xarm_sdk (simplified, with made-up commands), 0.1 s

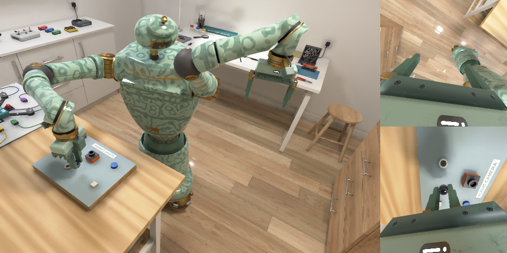R 597 -106 82, 1 1 -100, -100 -7 -1, 21. L 338 459 328, 0 0 -100, 0 -100 0, 110. Base. Camera 1012 351 694, -76 -14 -63, -26 96 9
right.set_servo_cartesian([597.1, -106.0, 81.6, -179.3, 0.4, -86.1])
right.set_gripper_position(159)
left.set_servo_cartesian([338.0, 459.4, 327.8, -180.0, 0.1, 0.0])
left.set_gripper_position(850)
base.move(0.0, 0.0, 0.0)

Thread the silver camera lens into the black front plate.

right.set_servo_cartesian([574.6, -104.8, 85.0, -179.5, 0.2, -58.6])
right.set_gripper_position(115)
left.set_servo_cartesian([337.9, 459.4, 327.9, -179.9, 0.0, 0.0])
base.move(0.1, 0.1, 0.0)
